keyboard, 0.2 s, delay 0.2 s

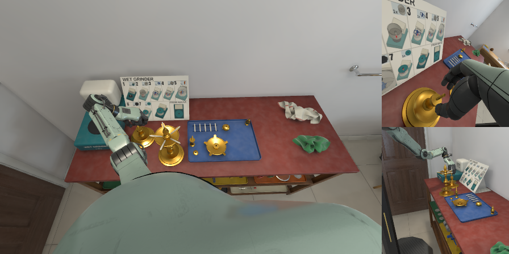R -311 776 532, 0 100 1, 96 0 29, 50, tips 19 21 149, 31 89 150, 8 90 150, -14 50 73. Base. Head -23 57. Camera 939, 0 84 55, 100 0 0

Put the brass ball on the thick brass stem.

> d18 r28 w6 i3 q2 j1 z15
